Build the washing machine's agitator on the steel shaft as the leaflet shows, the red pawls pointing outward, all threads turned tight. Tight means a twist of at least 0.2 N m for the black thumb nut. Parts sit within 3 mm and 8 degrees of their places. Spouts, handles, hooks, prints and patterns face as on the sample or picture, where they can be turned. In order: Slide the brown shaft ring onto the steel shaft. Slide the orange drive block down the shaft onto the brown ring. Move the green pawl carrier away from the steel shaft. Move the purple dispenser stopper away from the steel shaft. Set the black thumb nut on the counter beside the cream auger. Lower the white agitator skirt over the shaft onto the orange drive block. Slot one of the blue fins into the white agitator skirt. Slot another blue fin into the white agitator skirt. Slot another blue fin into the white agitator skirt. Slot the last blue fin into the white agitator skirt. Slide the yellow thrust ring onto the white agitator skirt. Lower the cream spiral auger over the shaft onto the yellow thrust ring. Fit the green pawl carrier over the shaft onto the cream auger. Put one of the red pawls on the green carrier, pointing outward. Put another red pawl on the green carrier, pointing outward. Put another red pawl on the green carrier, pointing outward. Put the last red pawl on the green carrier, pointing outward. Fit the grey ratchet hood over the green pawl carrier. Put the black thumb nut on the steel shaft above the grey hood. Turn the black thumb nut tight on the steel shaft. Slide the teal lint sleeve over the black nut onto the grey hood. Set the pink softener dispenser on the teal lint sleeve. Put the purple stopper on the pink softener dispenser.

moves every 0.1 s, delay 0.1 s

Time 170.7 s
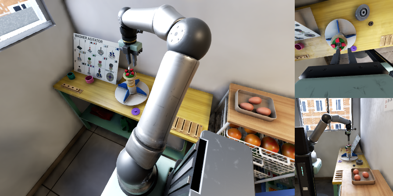C550 R482613405500600499585500447024e523540326

R549518516500511500540
R548526515500511500540
R545532514500511499540
R543537513500510499524e519519509
R538541512501510500500e520521510
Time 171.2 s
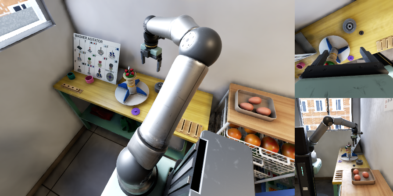C551 R508628413500600499572499431105e533548329

R535544511501510500500e517521510
R528547508501510499500e513521512
R520548506500509500500
R512544504500506500500
R506536502501503500500
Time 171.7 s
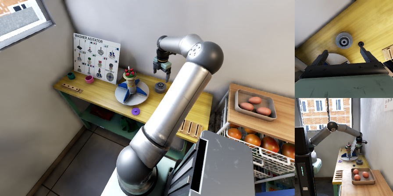C551 R522653417500600499559500420105e540560335

R501525500
R501516500
R500508500500500499500
hold
hold
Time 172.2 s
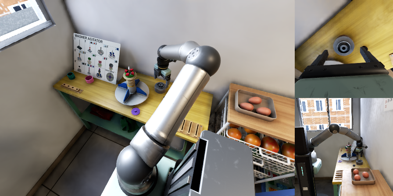C551 R522661417500600500559500419105e541563337

hold
R500509500
R500518500
R500524500
R500525500e505514507
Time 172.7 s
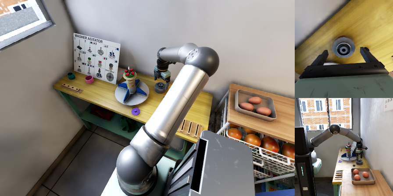C551 R522668417500600500559500419105e541566339

R500522500
R500516500
R499508500
hold
hold
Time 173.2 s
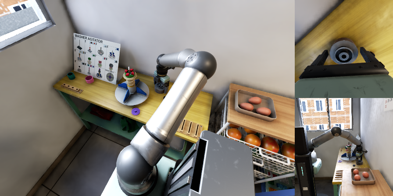C551 R522675417500600500559500419105e542570342

R501500500500500500471
hold
R500500500
hold
hold
R500500500500500500493
R500500500500500500504
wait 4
R500491500
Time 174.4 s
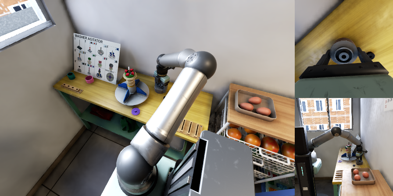C551 R522675417500600500559500419083e542570342

R500480500
R497468499
R493458499
R487450498e492476486
R482446496
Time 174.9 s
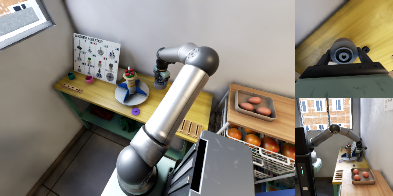C551 R521662416500600500559500419083e540563338

R476446494
R471447494
R469449493
R467450492e482480489
R464453492e482483491
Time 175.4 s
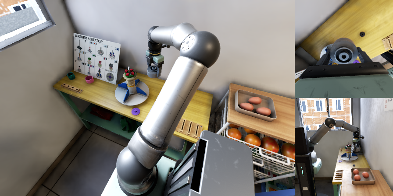C551 R507633413500600500559500419083e531548330

R461456492e480484493
R457460491
R456465490
R459473491
R464483492
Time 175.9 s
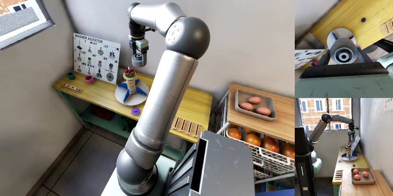C551 R485609409500600500559500419083e520539326

R474499495
R483514496
R492527498
R497533499
R499528500e506507508
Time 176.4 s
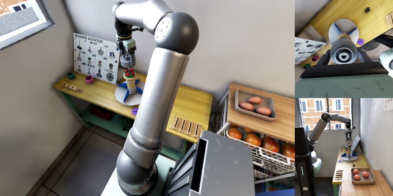C551 R472613406500600500559500419083e515539328

R500517500
R501508500
hold
R500500500
hold
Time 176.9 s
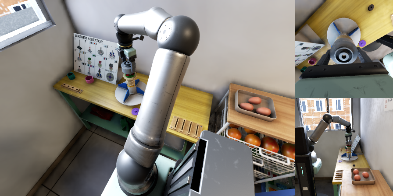C551 R472620406500600500559500419083e516540330

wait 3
R500503500
R500507500
R500508500
R500508500
R500507500
R500506500
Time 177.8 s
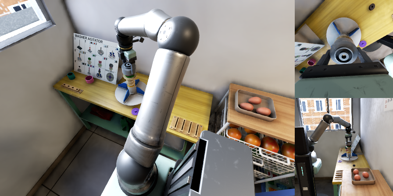C551 R472623406500600500559500419083e516541331

hold
hold
hold
R500504500
R500507500
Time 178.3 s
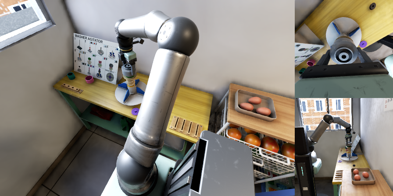C551 R472625406500600500559500419083e517542331

R500508500
R500506500
R500504500
hold
hold
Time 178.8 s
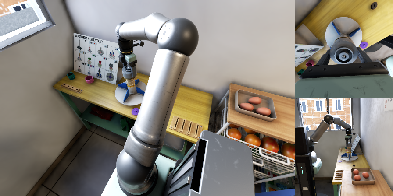C551 R472628406500600500559500419083e517542332

hold
R500503500
R500505500
R500506500
R500505500
hold
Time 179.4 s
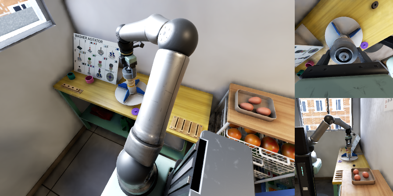C551 R472630406500600500559500419083e517543333

hold
R500501500500500500517
R500500500
hold
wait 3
R500491500
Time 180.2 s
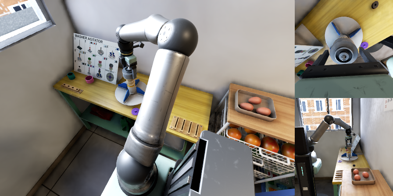C551 R472630406500600500559500419100e517543333

R500482500
R500474500
R503470500e500494491
R509472498
R519479496
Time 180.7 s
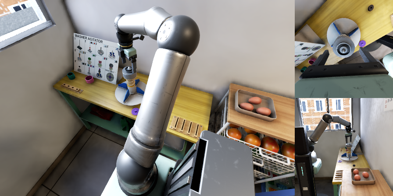C551 R474617406500600500559500419100e516539328

R530491494
R540503492500500500460
R547514490500500500460
R550520490500500500462e523502484
R550526491e525506488
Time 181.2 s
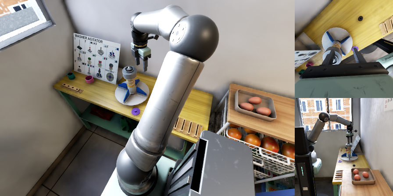C551 R493618402500600500559500419060e522537320

R547532491
R544537491
R540540491500501500500
R537543492
R534545493
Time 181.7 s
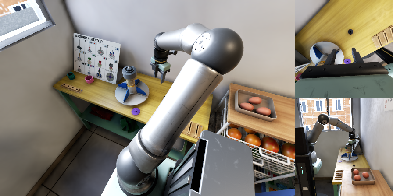C551 R519640396500600500558500419050e537543316

R528547495e522521508
R521548496
R513544498
R505536499
R502525499
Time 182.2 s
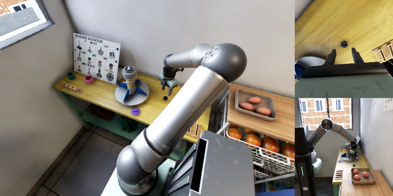C551 R529665394500600500558500419050e546554322

R500516500
R500507500
R500502500
hold
R500500500
R500501500
R500506500
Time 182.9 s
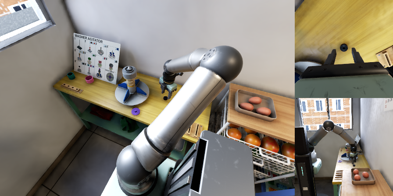C551 R530669394500600500558500419050e546555324

R500511500
R500515500
R500516500
R500514500
R500509500e504507503
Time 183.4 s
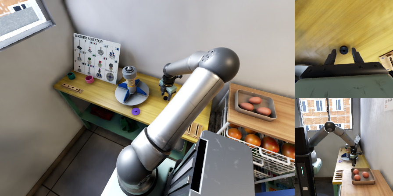C551 R530675394500600500558500419050e547558326

R500504500
hold
hold
R500500500500500500471
hold
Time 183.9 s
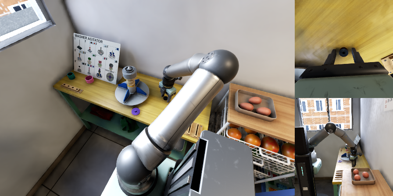C551 R530678394500600500558500419048e548560327

hold
hold
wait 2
R500491500
R499480501
R494467501
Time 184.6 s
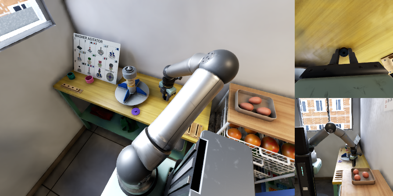C551 R530676394500600500558500419028e548559326

R489458502499498500500
R480452504499496500500
R472449506500495500500e484479490
R468448506500495500500e484481491
R468449507500495500500
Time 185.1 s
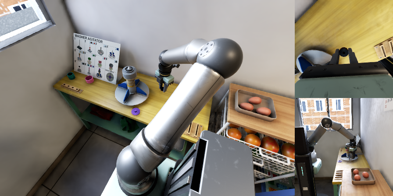C551 R519650396501600500563500422028e539546319

R466451507500495500500
R463452507500494500500
R460454508500494501500
R458457509499495501500
R455461509499495500500e481497511
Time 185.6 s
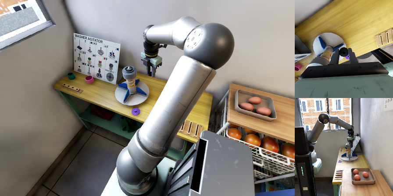C551 R499623400500600501571500429028e527538319

R453465510500495500500e481499513
R457471509500495500500e481500514
R461480508500496500500e483501515
R471497506500497500500e489504514
R480510504501498500500
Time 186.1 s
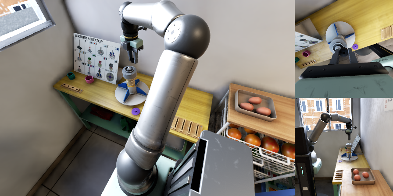C551 R478608405500600500576500435028e519538325

R490516503
R497514501
R500509500
hold
hold
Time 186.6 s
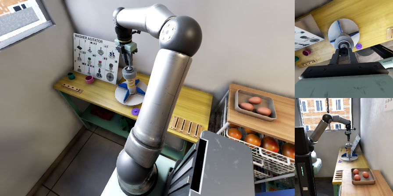C551 R472614406500600501577500437028e517540329

hold
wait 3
R500504500
R500509500
R500510500
R500508500
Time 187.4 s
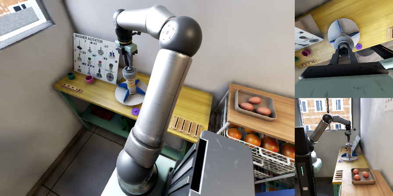C551 R472616406500600501577500436028e518541329

hold
R500502500
hold
hold
R500505500
R500509500
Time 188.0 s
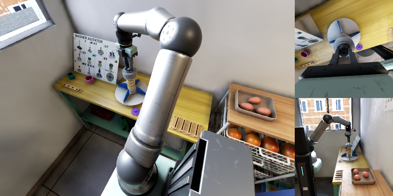C551 R472618406500600501577500437028e518541330

hold
R500503500
hold
hold
R500503500499514500500
R500503500499530500500
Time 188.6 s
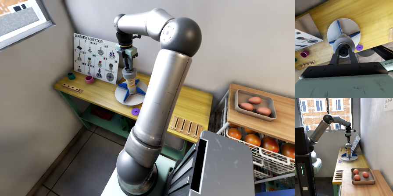C551 R472620406500600500572500430028e517541331

R500503500500542500500e488493496
R500503500500550500500
R499503500500553500500
R499503500500554500500
R499503500500554500500e486494497
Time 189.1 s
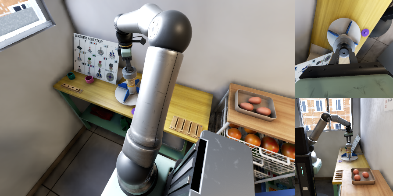C551 R472620406500600500489500401028e508536327

R499503500500554500500
R499503500500554500500
R499503500500554500500
R499503501500554500500e489497498
R499503501500554500500
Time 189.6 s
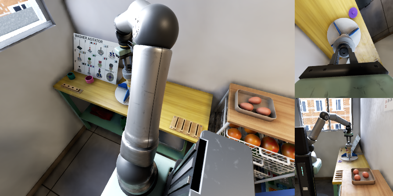C550 R472620406500600500415500448028e502534326

R500503501500554500500
R500503501500554500500
R500503501500554500500
R500503501500554500500e492499499
R500503501500555500500
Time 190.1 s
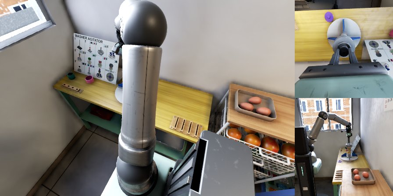C550 R472620406500600500411500545028e495532324

R500503501500554500500
R500503501500554500500
R500503501500554500500
R500503501500554500500e493499499
R501503501500553500500
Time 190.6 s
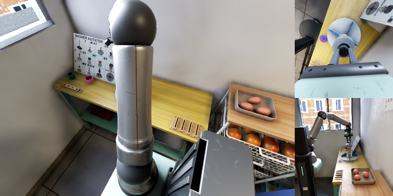C550 R472620406500600500502500600028e490531323

R501503500500547500500
R501503500500537500500
R501503500500521500500
hold
R501503500500502500500
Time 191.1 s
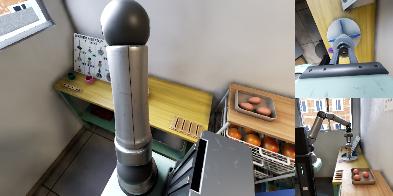C551 R472620406499600500553500585028e487530322

hold
hold
R500502500500500499510
R500500500500497499500
R500500500500485500500
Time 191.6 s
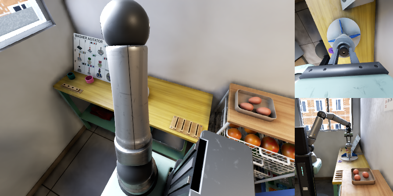C551 R472620406500600500552500585038e486530322

R500499500500470500500
R500500500500457500500e510501502
R500500500500448500500
R501500500500445500500
R499500500500444500500
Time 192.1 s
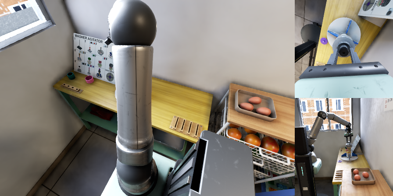C551 R472620406500600500484500599038e490531323

R500500500500444500500e512502503
R500500500500444500500
R500500500500444500500
R500500500500444500500
R500500500500445500500e513504504
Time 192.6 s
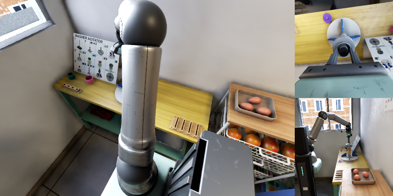C551 R472620406500600500406500533038e495532324

R500500500500445500500
R500500500500444500500
R500500500500444500500e514505505
R500501500500444500500
R501500500500444500500
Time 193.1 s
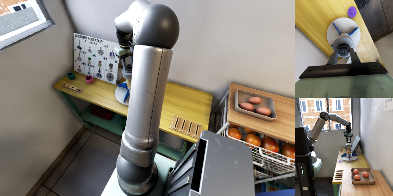C551 R472620406499600500433500426038e504534326

R500500500500444499500e515506505
R500500501500445500500
R500501500500445500500
R500500500500444500500e517509506
R500500500500444500500
